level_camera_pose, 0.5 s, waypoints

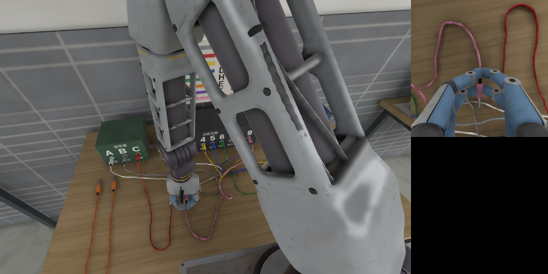R -63 597 271, 2 100 -5, -100 2 -4, 0, tips 18 -1 146, 18 8 146, -18 11 144, -18 -11 144. Base. Head -10 47. Camera 637, 0 73 68, 100 0 0
R484649318502600495400502496000t500500500i500500500m500500500r500500500 B500500500 E500500

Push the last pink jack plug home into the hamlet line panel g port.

R502635326502600495400501494000t500529479i500457469m500464477r500536477
